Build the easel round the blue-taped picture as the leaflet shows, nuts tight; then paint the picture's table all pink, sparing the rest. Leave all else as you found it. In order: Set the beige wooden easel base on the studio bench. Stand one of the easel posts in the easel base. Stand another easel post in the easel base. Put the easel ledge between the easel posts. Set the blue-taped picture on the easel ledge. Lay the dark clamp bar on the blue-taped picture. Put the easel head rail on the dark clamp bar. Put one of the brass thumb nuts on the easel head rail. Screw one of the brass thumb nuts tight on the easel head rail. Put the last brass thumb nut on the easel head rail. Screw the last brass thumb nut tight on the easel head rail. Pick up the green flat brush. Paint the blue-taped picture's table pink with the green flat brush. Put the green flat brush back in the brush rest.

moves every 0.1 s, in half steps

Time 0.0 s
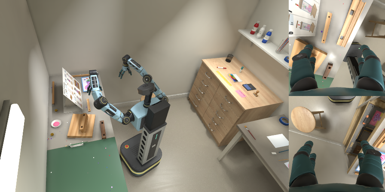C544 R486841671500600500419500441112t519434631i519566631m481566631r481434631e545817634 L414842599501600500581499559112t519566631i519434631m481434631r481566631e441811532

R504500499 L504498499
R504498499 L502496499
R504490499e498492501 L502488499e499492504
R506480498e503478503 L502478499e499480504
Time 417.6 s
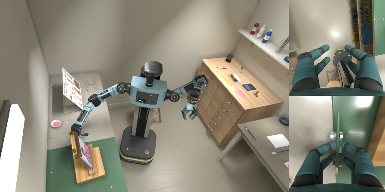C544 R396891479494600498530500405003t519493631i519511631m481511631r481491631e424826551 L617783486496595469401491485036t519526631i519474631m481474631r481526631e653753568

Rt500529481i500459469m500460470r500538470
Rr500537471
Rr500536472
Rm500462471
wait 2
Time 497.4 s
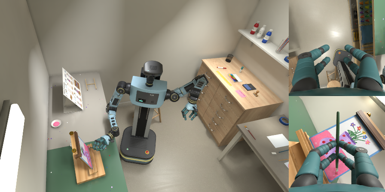C544 R443844443440493420461415536001t519493631i519510631m481509630r481492630e460859560 L617783486496595469401491485036t519526631i519474631m481474631r481526631e653753568

hold
R501510502
R504518505
R503518503
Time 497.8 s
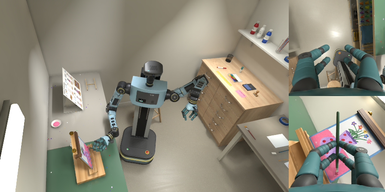C544 R443846442440493421462415536001t519493631i519510631m481509630r481492630e460859560 L618783486496595469401491485036t519526631i519474631m481474631r481526631e653753568

R503510503
R510500505
R522492510
R534482514
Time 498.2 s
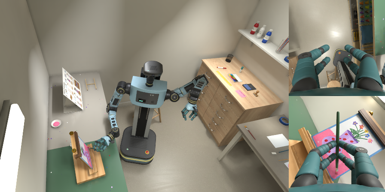C544 R445847443440493421462415536001t519493631i519510631m481509630r481492630e461860561 L617783486496595470401491485036t519526631i519474631m481474631r481526631e653753568

R538476515
R540474514
R538476513
R526482510
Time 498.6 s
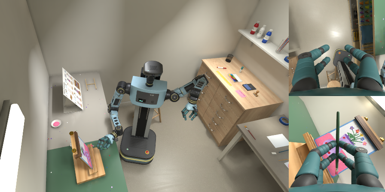C544 R452843445440493420462415536001t519493631i519510631m481509630r481492630e464861561 L618783486496595469401491485036t519526631i519474631m481474631r481526631e653753568

hold
hold
hold
R505502482
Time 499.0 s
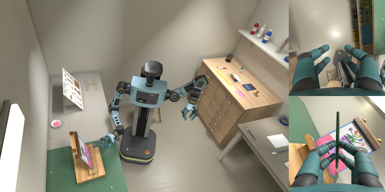C544 R454842446440493421462415536001t519493631i519510631m481509630r481492630e465861561 L618783486496595469401491485036t519526631i519474631m481474631r481526631e653753568

R512506458
R520510432
R525512416
R528512407
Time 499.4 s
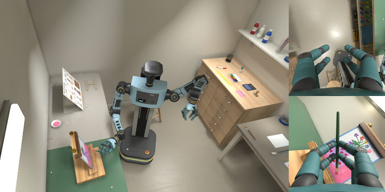C544 R457844433439493421462415537001t519493631i519510631m481509630r481492630e469860551 L618783486496595469401491485036t519526631i519474631m481474631r481526631e653753568

R528514405
R520516405
R510518406499498498500
R498516423
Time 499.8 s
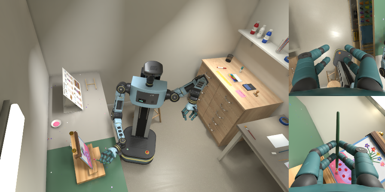C544 R461847416439492421462415538001t519493631i519510631m481509630r481492630e475854535 L618783486496595469401491485036t519526631i519474631m481474631r481526631e653753568

R488514445
R484510470
R482506485
R484504495
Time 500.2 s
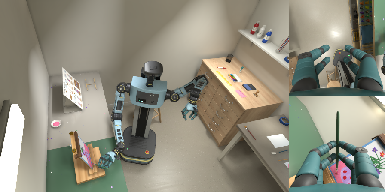C544 R458849410440492421462415537001t519493631i519510631m481509630r481492630e476850528 L618783486496595469401491485036t519526631i519474631m481474631r481526631e653753568

R484504497
hold
hold
R499500496
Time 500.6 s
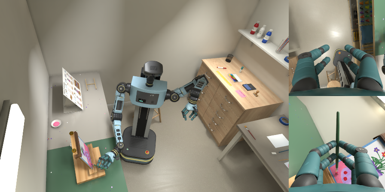C544 R457849409440493421461415537001t519493631i519510631m481509630r481492630e475849528 L618783486496595469401491485036t519526631i519474631m481474631r481526631e653753568

R501500491
hold
R503498497
R512496505
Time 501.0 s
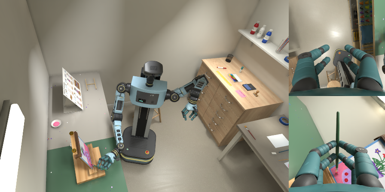C544 R458849408440493421462415537001t519493631i519510631m481509630r481492630e476848526 L618783486496595469401491485036t519526631i519474631m481474631r481526631e653753568

R523490512
R530484522
R534480527
R535478531
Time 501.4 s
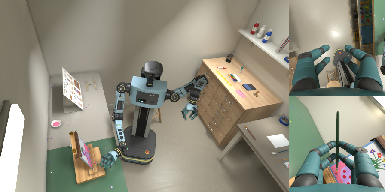C544 R463847411440493420461415537001t519493631i519510631m481509630r481492630e477850529 L618783486496595470401491485036t519526631i519474631m481474631r481526631e653753568

R533476529e505512515
R519484521
R508492512
hold
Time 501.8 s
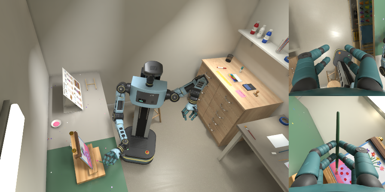C544 R467844414440493420461415537001t519493631i519510631m481509630r481492630e478852531 L618783486496595469401491485036t519526631i519474631m481474631r481526631e653753568

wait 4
R499498503
hold
hold
R487502532511500501500
R474504563522502503500
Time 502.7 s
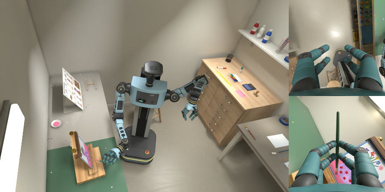C544 R466845417440496420462414534001t519493631i519510631m481509630r481492630e478853532 L618783486496595470401491485036t519526631i519474631m481474631r481526631e653753568

R454508597540502506500
R438506619551500509500e459536593
R425506625562496509500e443524590
R420502623570494509500e434510576
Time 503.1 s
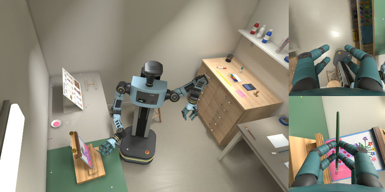C544 R455846437440518422466406504001t519493631i519510631m481509630r481492630e471860548 L618783486496595470401491485036t519526631i519474631m481474631r481526631e653753568

R419502613574490507500e429496555
R418500604576486507500
R417502594576480507500
R417502586575476505500
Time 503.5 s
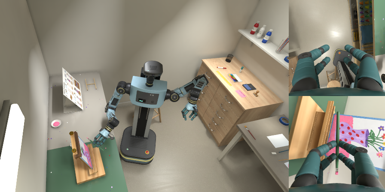C544 R441848455446549432472413459001t519493631i519510631m481509630r481492630e458858558 L618783486496595470401491485036t519526631i519474631m481474631r481526631e653753568

R416504578572472502500
R416508572571468500500
R414512566570466496500
R414518559568462495500
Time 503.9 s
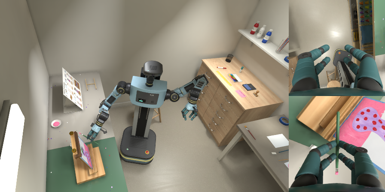C544 R427850468458575449484439422001t519493631i519510631m481509630r481492630e445852560 L617783486496595469401491485036t519526631i519474631m481474631r481526631e653753568

R412524554565460492500
R412534547563456488500
R411546542560454485500
R410560534557454481500
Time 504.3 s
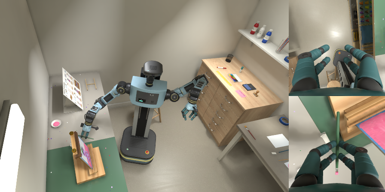C544 R411858476476593473506473404001t519493631i519510631m481509630r481492630e435843559 L617783486496595469401491485036t519526631i519474631m481474631r481526631e653753568

R411580525553454481500
R416596515548456478500
R435590507536464482500
R454572502523476488500
